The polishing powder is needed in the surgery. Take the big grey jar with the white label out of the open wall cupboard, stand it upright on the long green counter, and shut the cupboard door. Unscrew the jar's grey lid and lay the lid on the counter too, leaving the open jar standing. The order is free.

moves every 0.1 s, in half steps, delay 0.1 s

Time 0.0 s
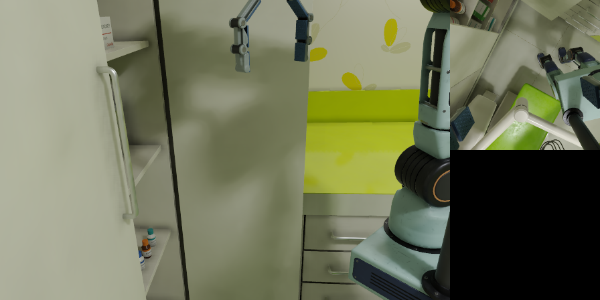C522 R521527409500600500577500564138e599497415

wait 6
Re499500509
hold
hold
R500500500
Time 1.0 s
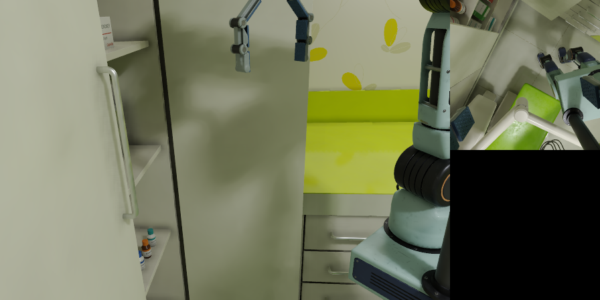C522 R521527409500600499577500564138e598497416

hold
Re499500509
hold
R501500497
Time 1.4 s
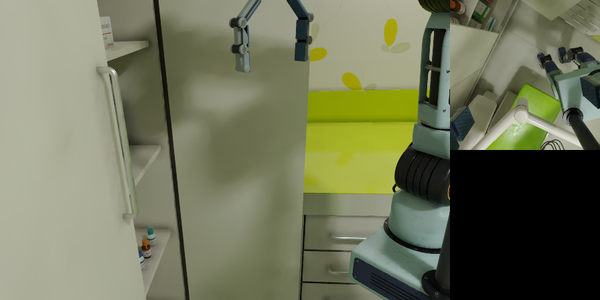C522 R521527409500600499577500564138e598497417

Re500500511
hold
Re499500513
R500498500
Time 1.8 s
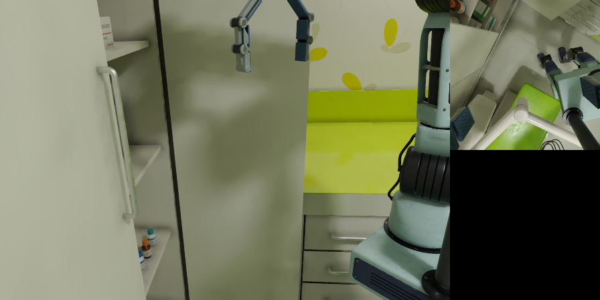C522 R521527409500600499577500564138e598497418

Re498502516
R500498500501500502500
R500500500e497504525
Re494504530
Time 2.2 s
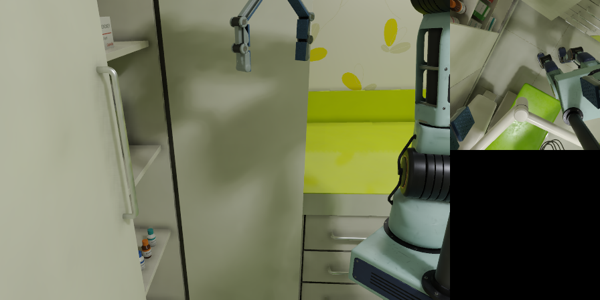C522 R521527409500600499577500564138e598497422

Re489504534
Re487506539
Re484508542
Re481510546
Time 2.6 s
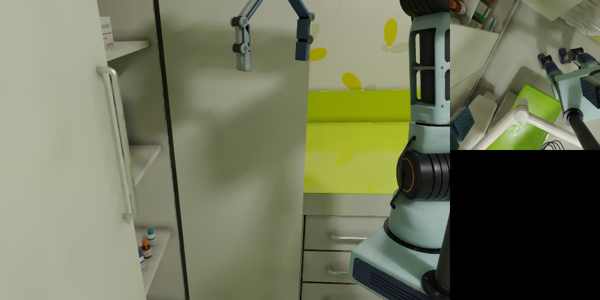C522 R521527409500600500577500564138e596498429

R496504501501500502500e477512547
R470528516512500508500e483512539
R442552528522498517500e495506521
R431564533526498522500e507500506
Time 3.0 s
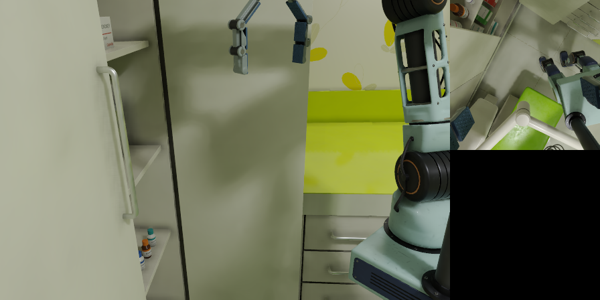C522 R518530411497600504577500564138e592501438

R430566535528498523500e511500500
R432568535529498525500e510498498
R434570534526498524500e510498498
R437572537526496524500e510496494
